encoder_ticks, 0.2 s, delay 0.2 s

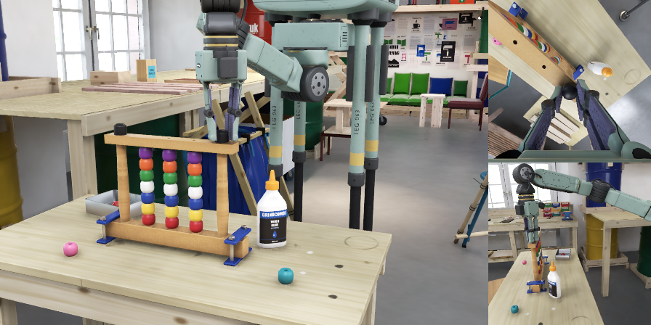R joints 23 113 -96 53 -68 99 165, 867 53 251, -1 0 -100, -71 70 0, 24. Torso joints 611. Camera 1731 499 414, -88 -41 -23, -42 91 0
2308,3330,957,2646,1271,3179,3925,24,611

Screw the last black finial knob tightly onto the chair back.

2309,3330,958,2646,1271,3180,3918,39,611
